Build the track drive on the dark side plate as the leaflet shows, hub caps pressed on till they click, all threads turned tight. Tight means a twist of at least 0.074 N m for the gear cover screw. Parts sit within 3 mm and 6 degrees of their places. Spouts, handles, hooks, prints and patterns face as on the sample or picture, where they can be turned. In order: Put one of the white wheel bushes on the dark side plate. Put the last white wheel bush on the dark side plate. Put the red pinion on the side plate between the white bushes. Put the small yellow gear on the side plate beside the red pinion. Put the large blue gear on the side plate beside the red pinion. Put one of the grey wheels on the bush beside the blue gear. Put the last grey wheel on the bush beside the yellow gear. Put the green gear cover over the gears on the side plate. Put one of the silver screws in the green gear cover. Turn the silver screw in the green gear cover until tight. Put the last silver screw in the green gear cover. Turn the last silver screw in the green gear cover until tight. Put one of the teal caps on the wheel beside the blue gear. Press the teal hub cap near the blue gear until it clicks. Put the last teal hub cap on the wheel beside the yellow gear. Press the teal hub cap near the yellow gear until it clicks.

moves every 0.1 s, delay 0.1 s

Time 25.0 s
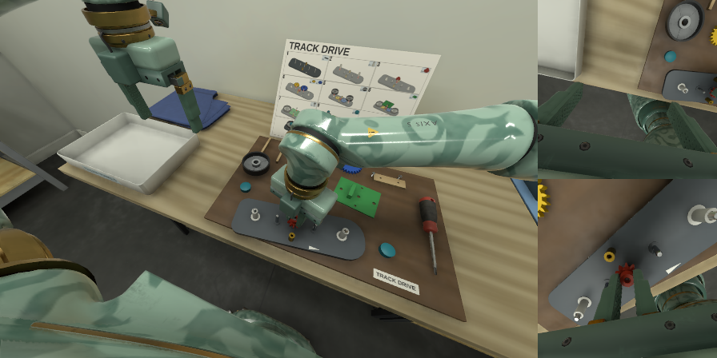C551 R516593296500600500575500434016e584526278 L454548324501600499593499464110e388514301

R500508500
R500504500
hold
hold
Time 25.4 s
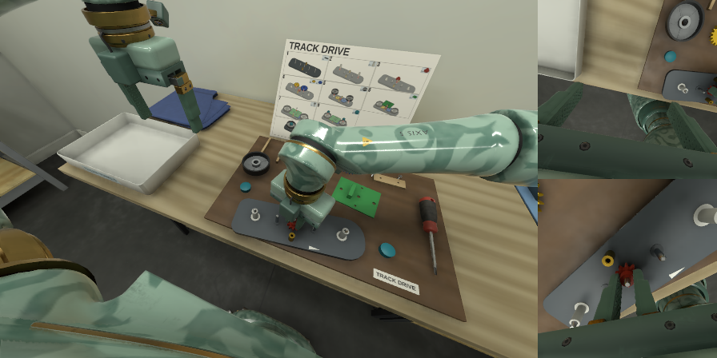C551 R516596297500600500575500434016e584528279 L454548324501600499593499464110e388514301

hold
R500500499500500500510
hold
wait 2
R500494500
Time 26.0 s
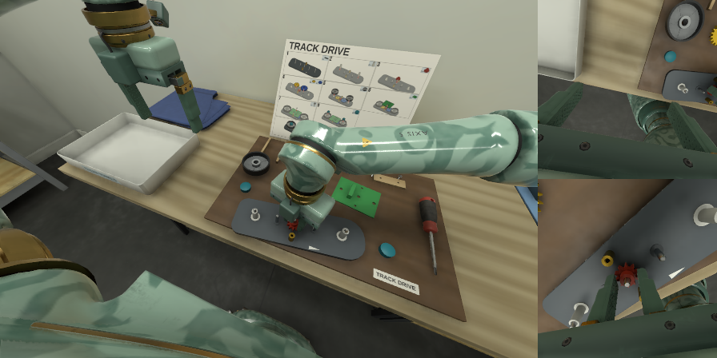C551 R516596296500600500575500434026e584528279 L454548324501600499593499464110e388514301

R500483500
R500472504
R500462513
R501466529500500500505
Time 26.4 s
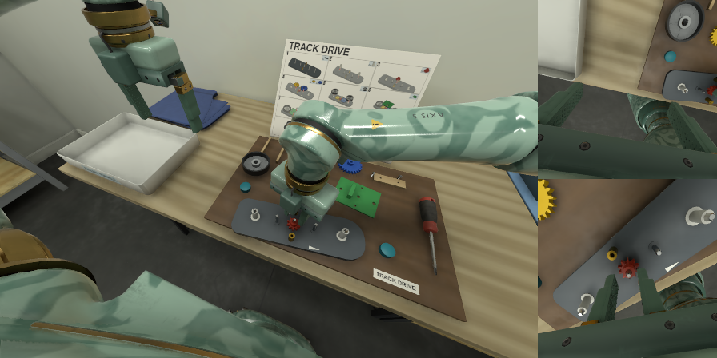C551 R516588298500600500575500434026e584525278 L454548324501600499593499464110e388514302

R501480550
R502497563
R503507567
R503517558
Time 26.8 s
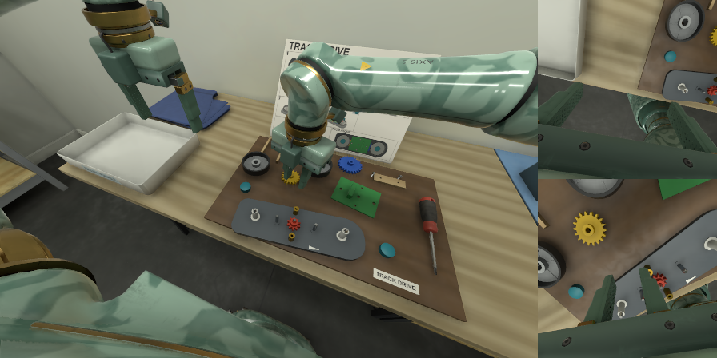C551 R516581319500600500575500434031e578519279 L454548324501600500593499464110e388514301

R502527543
R501531527
R501526513
R500516504
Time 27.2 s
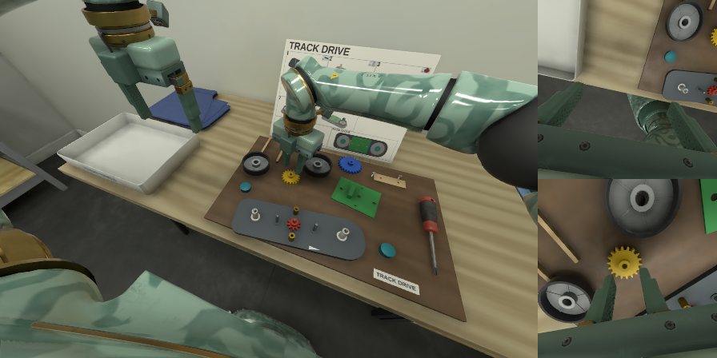C551 R517591335500600500575500434031e567526283 L454548324501600500593499464110e388514301

R500507500
hold
hold
R500500499
R500501499
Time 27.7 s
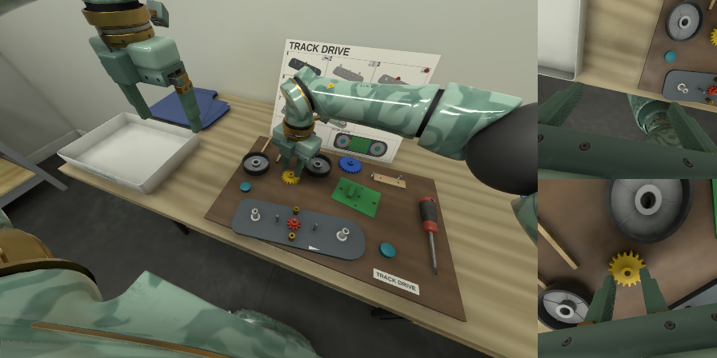C551 R517594335500600500575500434031e566529283 L454548324501600499593499464110e388514301

R500504499
R500507500
R500509500
R500508499501500500500
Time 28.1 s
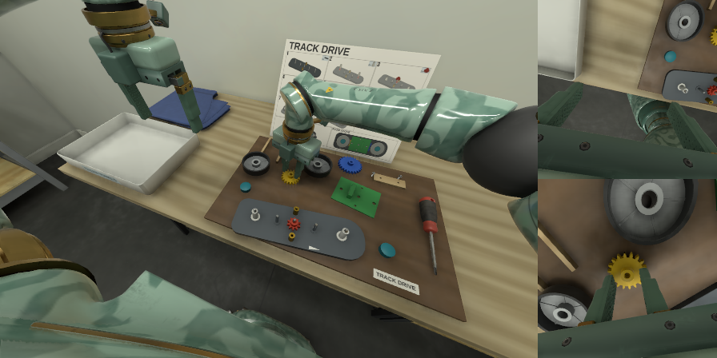C551 R517596335500600500575500434031e566530283 L454548324501600499593499464110e388514301

R500506499
R500503500
R500502500
hold
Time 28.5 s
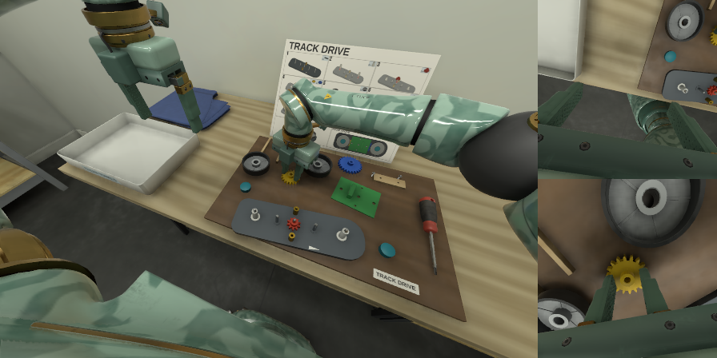C551 R517599335500600501575501434031e566532283 L454548324501600499593499464110e388514301

hold
R500499499500500500468
hold
hold
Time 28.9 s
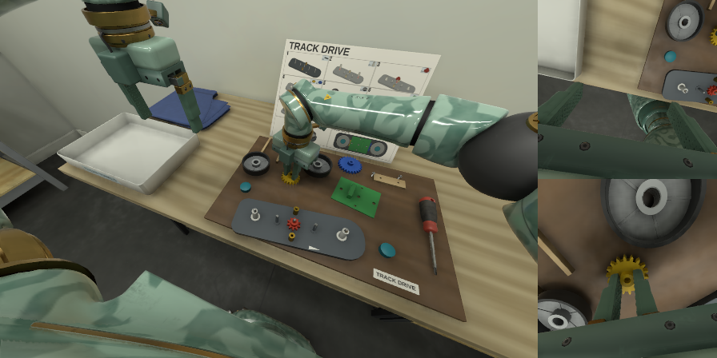C551 R517599335500600501575501434017e566532283 L454548324501600499593499464110e388514301

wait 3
R500492499500502500500
R499482497500504500500
R496471489500506500500e506485498
R493465478500508500500
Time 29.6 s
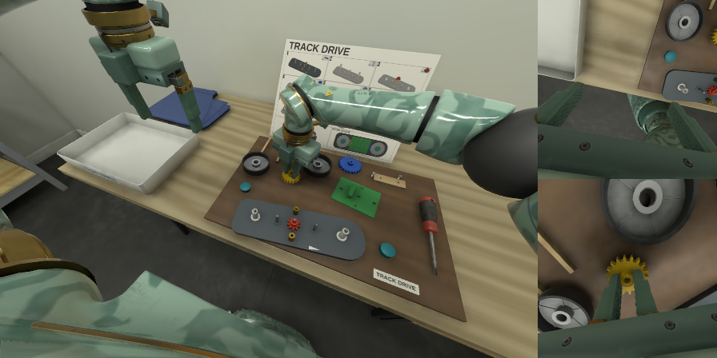C551 R517596335500600501573501432016e567530283 L454548324501600499593499464110e388514301

R489471463500509500500
R486480452499509500500
R484491446499509500500
R484497447499509500500
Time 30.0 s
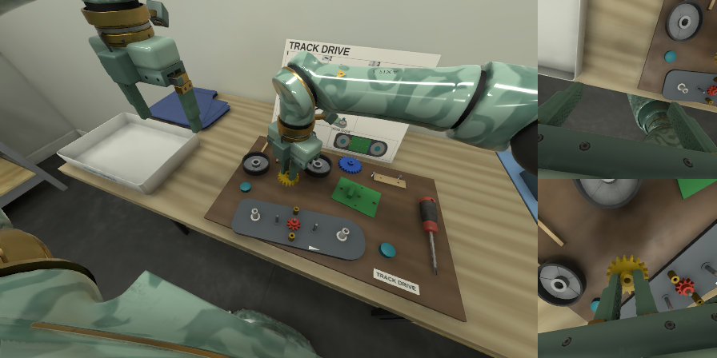C551 R513584321500600502564501423016e573522281 L454548324501600499593499464110e388514301

R486503454499508500500
R488505463499508500500e501508501
R492507475499507500500
R496507485499505500500
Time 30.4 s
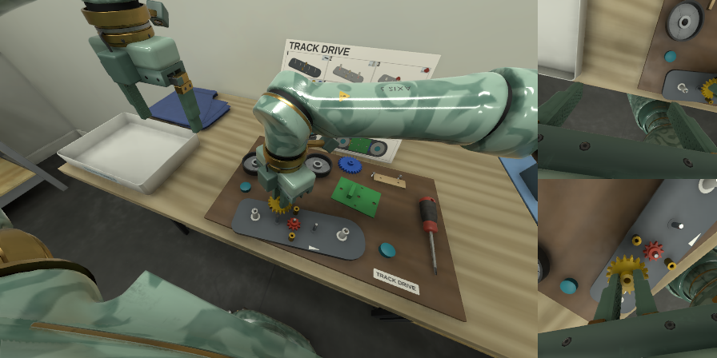C551 R507585303501600502554501416016e575523281 L454548324501600499593499464110e388514302

R498505493499503500500
hold
hold
hold
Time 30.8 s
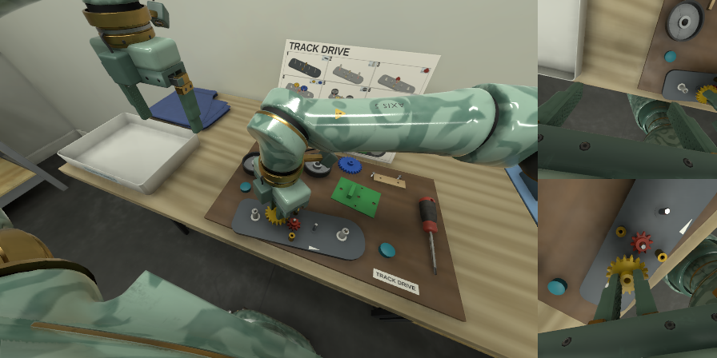C551 R506587299501600500550500413016e575525281 L454549324501600499593499464110e388514301

R500502499
R500504499
R500505500
R500505500
R500505499
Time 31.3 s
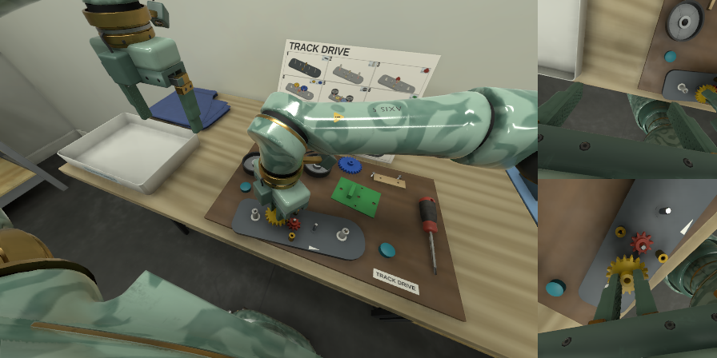C551 R506589299501600500550500414016e575526281 L454549324501600499593499464110e388514301

R501506499501500500500
R500508499
R500510499
R500511499
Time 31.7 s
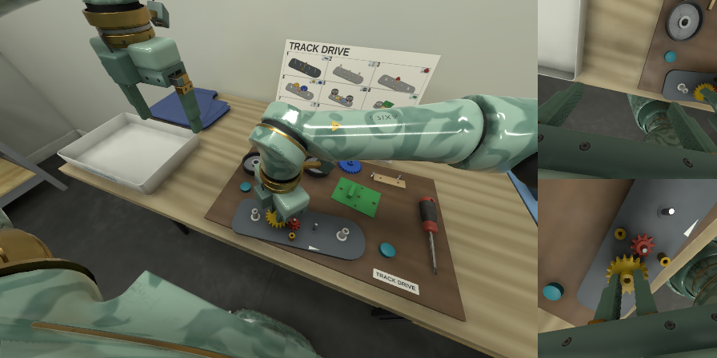C551 R506592299501600501550501414016e575527281 L454549324501600499593499464110e388514301

R500511499
R500508500
R500504500
hold
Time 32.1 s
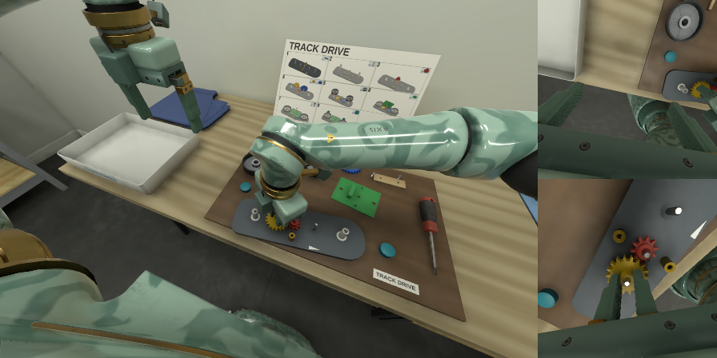C551 R506596299501600501550501413016e575530282 L454549324501600499593499464110e388514301

R500500499
hold
hold
R500500500500500500510
hold
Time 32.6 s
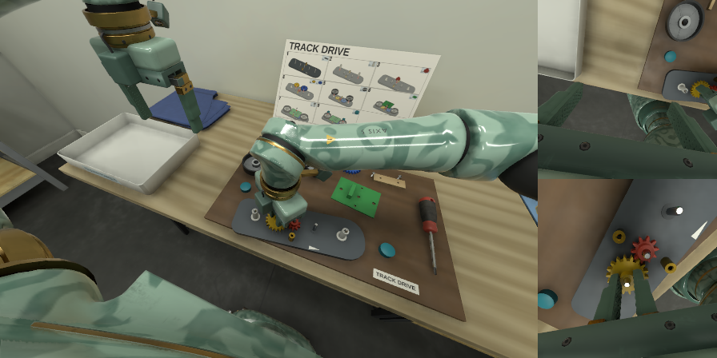C551 R506596299501600501550501414021e575530282 L454549324501600499593499464110e388514302

R500498499
R500490499
R501479500
R505467504500498500500
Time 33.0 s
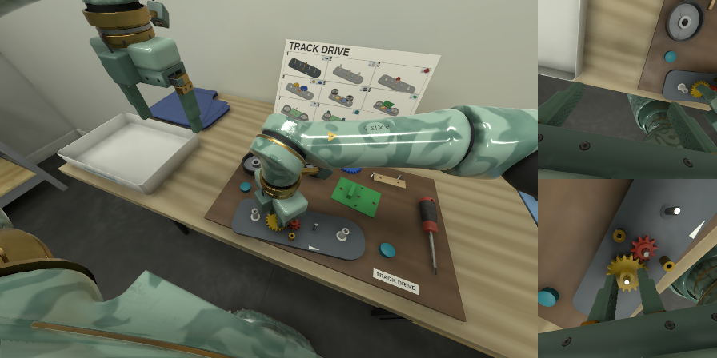C551 R506594299501600501550501414026e575529282 L454549324501600499593499464110e388514301

R511462509500496500505
R526472522500495500500
R541487534499494500500
R550496541499494500500
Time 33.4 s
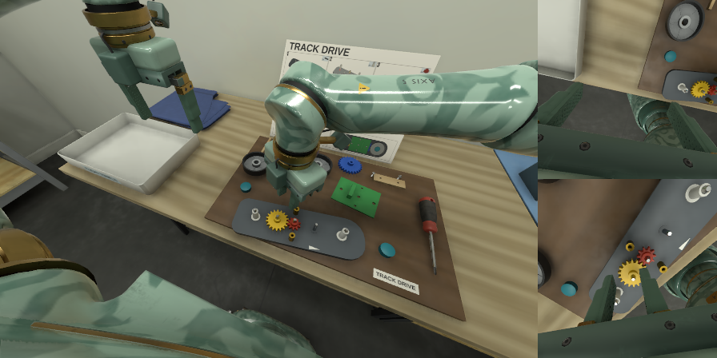C551 R513581305500600501555501417031e579521279 L454549324501600500593499464110e388514302

R551499541500493500500
R549499541501493499500e517502493
R549500541501493499500
R550502541500493499500
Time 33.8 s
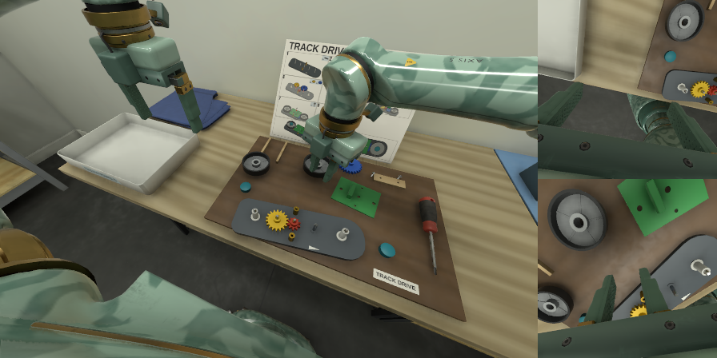C551 R534580323500600501563500422031e588519275 L454548324501600500593499464110e388514302

R550504541500493500500
R548508540501493500500
R545514538501494499500
R537522531501494499500
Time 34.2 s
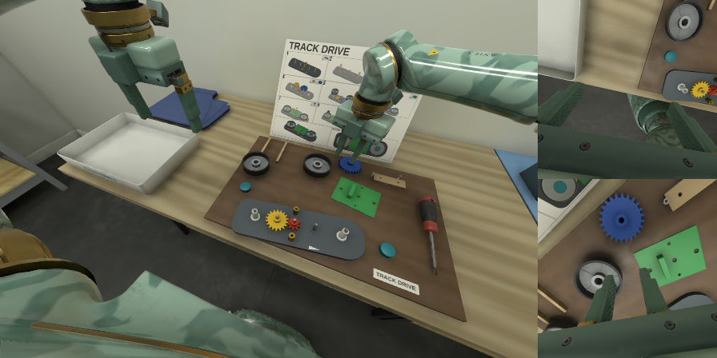C551 R555583339499600500570501429031e589522275 L454548324501600500593499464110e388514301

R527527522500493499500
R515524513500494499500
R505518506501496499500
R500510501
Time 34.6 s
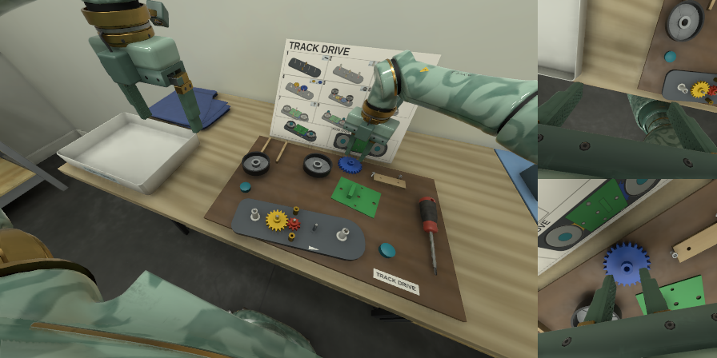C551 R565592347500600500576500435031e585529278 L454548324501600500593499464110e388514301

hold
hold
hold
R500503499
R500506499
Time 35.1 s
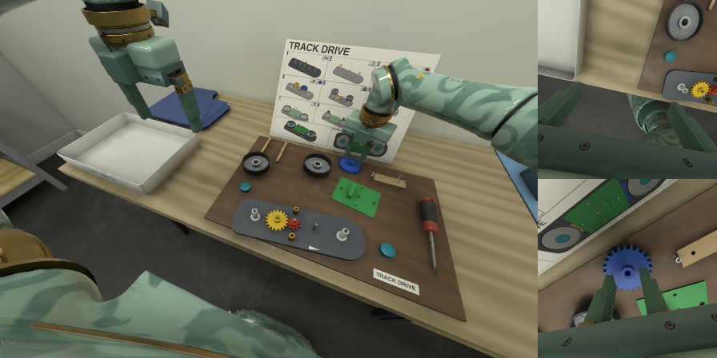C551 R565594348501600501577500436031e585530278 L454548324501600499593499464110e388514301

R500508499
R500508500
R500507500
R500505499
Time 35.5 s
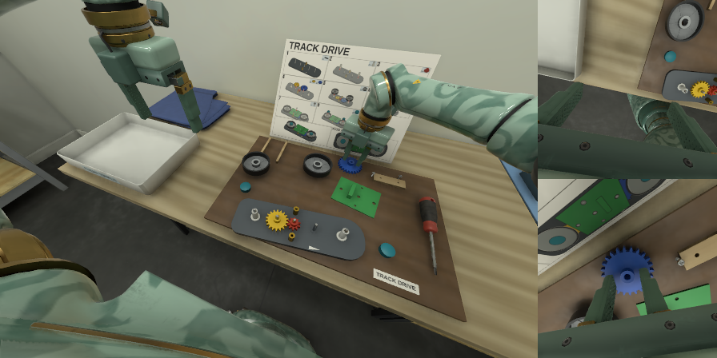C551 R565597348501600501577500436031e585532278 L454548324501600499593499464110e388514301

R500503499
hold
hold
R500499500500500500468
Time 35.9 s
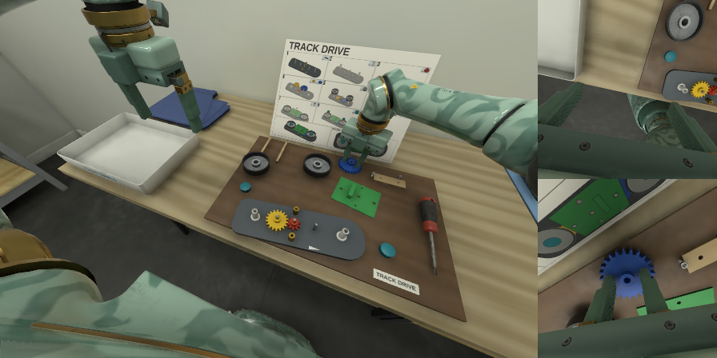C551 R565599347501600501577500436031e585533279 L454548324501600499593499464110e388514301

hold
hold
R500500499
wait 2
R499490497
R496479493500499500500
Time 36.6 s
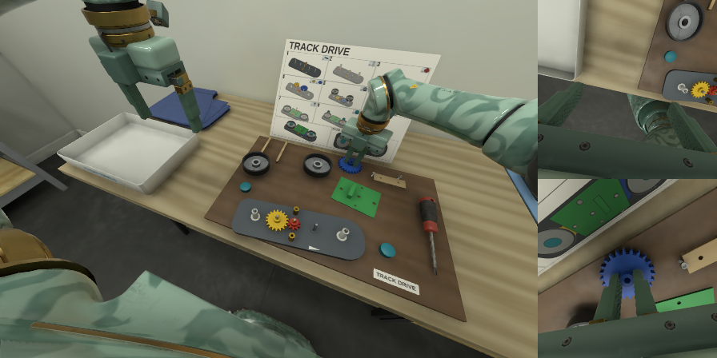C551 R565599348501600501577500436016e585533279 L454548324501600499593499464110e388514301

R487469481
R478467467
R470473455
R465482447
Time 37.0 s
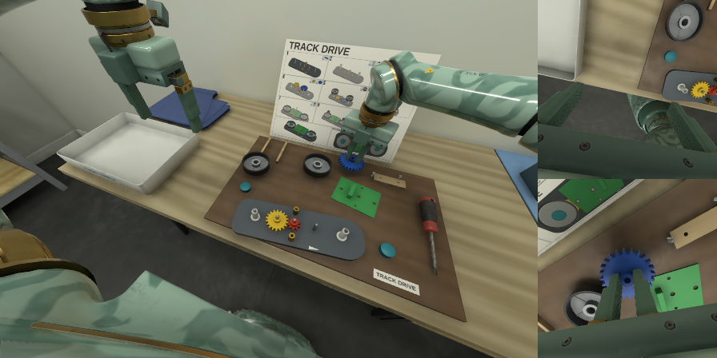C551 R560588340501600502577500437016e591525275 L454548324501600499593499464110e388514301

R462491443499499501500
R461496442e512498492
R460500442
R462502444
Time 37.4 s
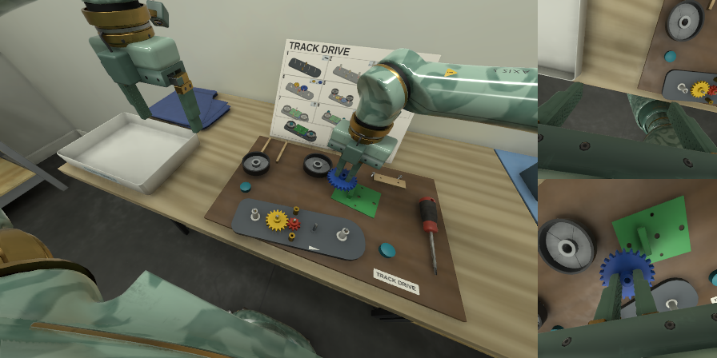C551 R545583318501600502578501437016e598520270 L454548324501600499593499464110e388514301

R466503450
R471505458
R480507470499499500500
R488507482
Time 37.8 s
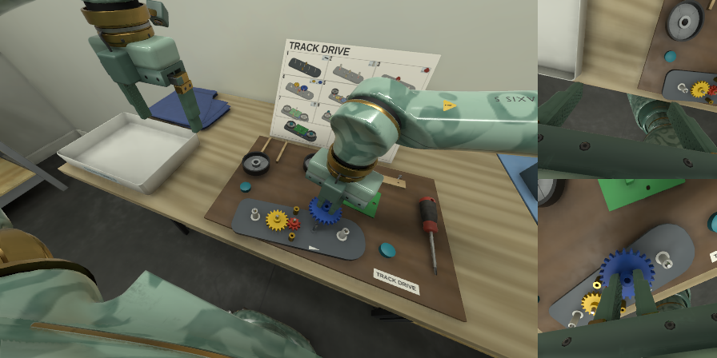C551 R531585298501600501578500437016e597520271 L454548324501600499593499464110e388514301

R494504491
hold
hold
hold
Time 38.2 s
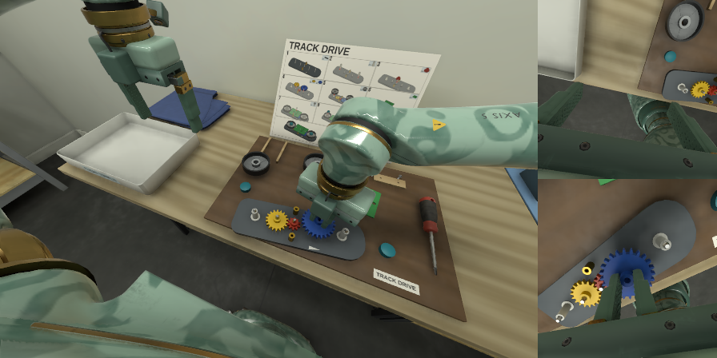C551 R528587293501600501578500438016e595522272 L454548324501600499593499464110e388514301

R499502500
R499504500
R499504500
R500504500
R500505500
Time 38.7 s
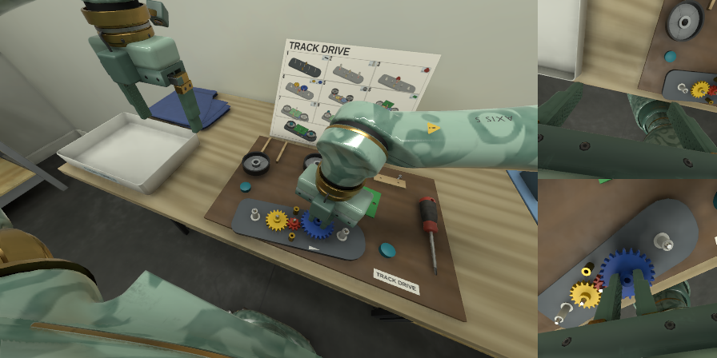C551 R527588293501600501578500438016e595522272 L454548324501600499593499464110e388514301

R500506499
R500508499
R500510499
R500511499
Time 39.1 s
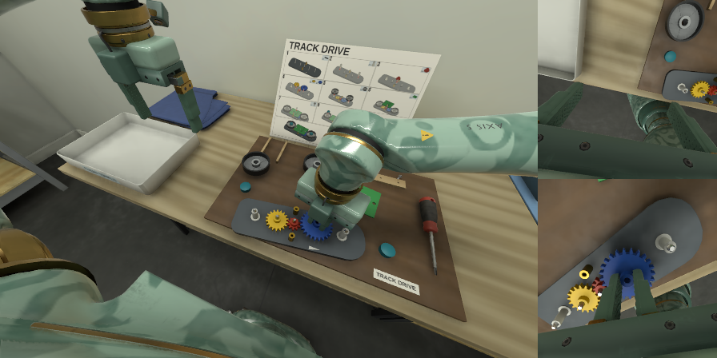C551 R527591293501600501578500438016e595524273 L454548324501600499593499464110e388514301

R500510500
R500507500
R500504500
R500502499
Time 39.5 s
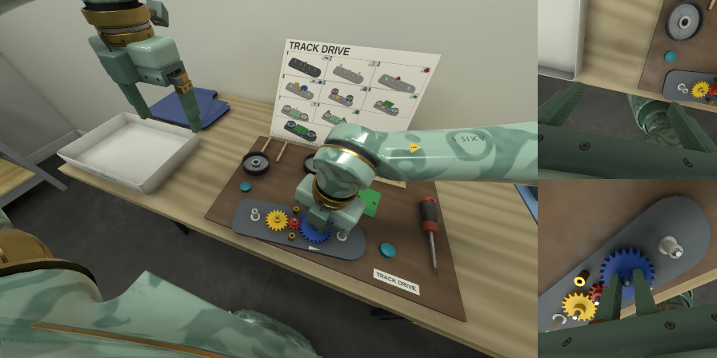C551 R527595293501600501578500438016e595527273 L454548324501600499593499464110e388514301

hold
hold
hold
R500500499500500500510
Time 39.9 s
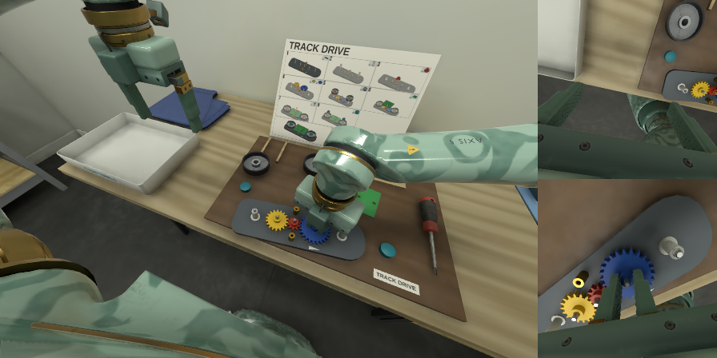C551 R527596293501600501578500438016e595527273 L454548324501600499593499464110e388514301

hold
hold
R500499500
R500494500
R500485500
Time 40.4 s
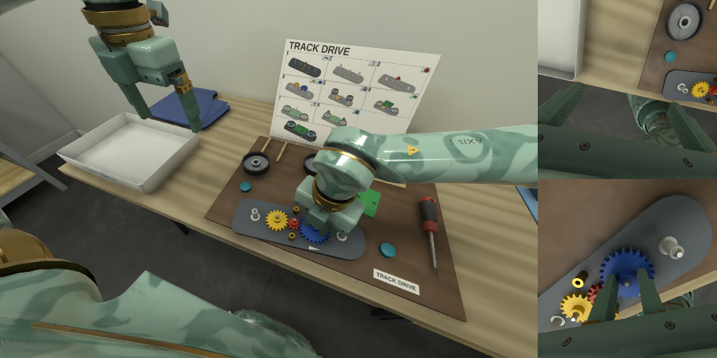C551 R527596293501600501578500438026e595527273 L454548324501600499593499464110e388514301

R500473503
R501462508
R505465523500500500514
R509480544
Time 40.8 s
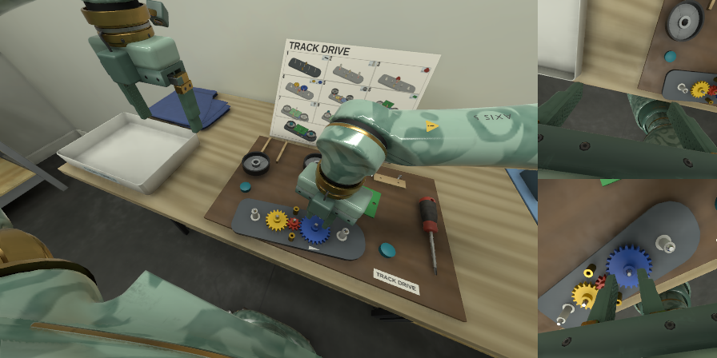C551 R528586295501600501578500438026e595521272 L454548324501600499593499464110e388514301

R512494559
R513499564
R513501564
R513505562
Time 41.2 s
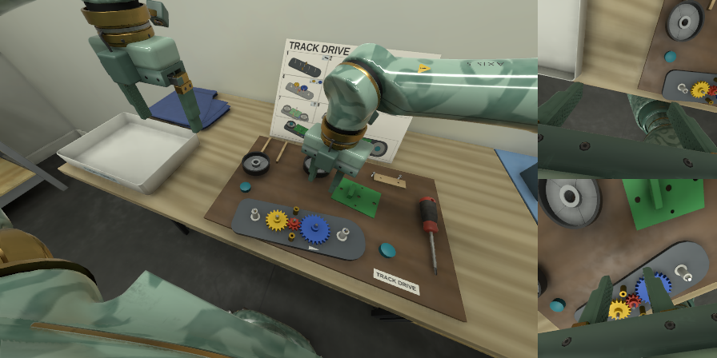C551 R532580316500600500578500438040e590518274 L454548324501600499593499464110e388514301

R511512555501500500500
R509520545
R506522530
R503520516
